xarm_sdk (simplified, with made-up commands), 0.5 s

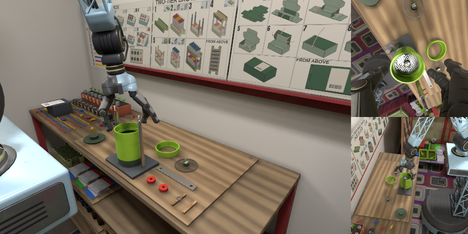R 512 213 964, 9 -5 -99, 84 -54 11, 101, tips 0 -67 176, 30 95 176, 0 57 178, -30 98 175. Base. Camera 81 -400 1275, 69 62 -38, 66 -75 -2
arm.set_servo_cartesian([511.6, 213.0, 964.5, 173.8, -0.3, 57.4])
arm.set_gripper_position(561)
arm.move_thumb(0.0, -66.7, 176.2)
arm.move_index(30.3, 95.2, 176.3)
arm.move_middle(0.0, 57.1, 178.0)
arm.move_ring(-30.3, 97.8, 175.5)
base.move(0.0, 0.0, 0.0)

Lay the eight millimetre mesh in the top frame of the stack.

arm.set_servo_cartesian([511.4, 212.8, 972.8, 173.8, -0.1, 57.5])
arm.set_gripper_position(647)
arm.move_thumb(0.0, -73.1, 176.2)
arm.move_index(30.3, 122.3, 159.1)
arm.move_middle(0.0, 65.9, 178.0)
arm.move_ring(-30.3, 123.3, 157.8)
